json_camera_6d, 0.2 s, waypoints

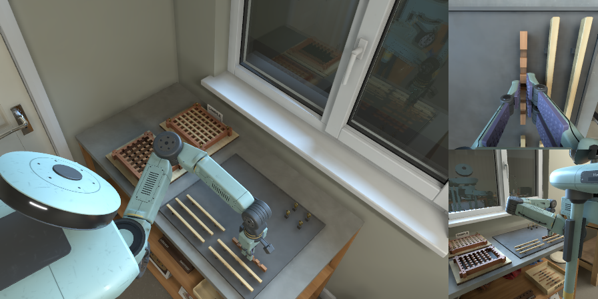R 89 360 1306, -4 66 75, -72 50 -48, 9. Base. Camera 1250, 4 -66 -75
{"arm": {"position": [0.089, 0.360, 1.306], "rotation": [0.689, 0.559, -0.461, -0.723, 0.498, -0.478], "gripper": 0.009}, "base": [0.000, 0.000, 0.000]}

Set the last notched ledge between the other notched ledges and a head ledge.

{"arm": {"position": [0.089, 0.359, 1.304], "rotation": [0.690, 0.558, -0.461, -0.723, 0.499, -0.478], "gripper": 0.000}, "base": [0.000, 0.000, 0.000]}
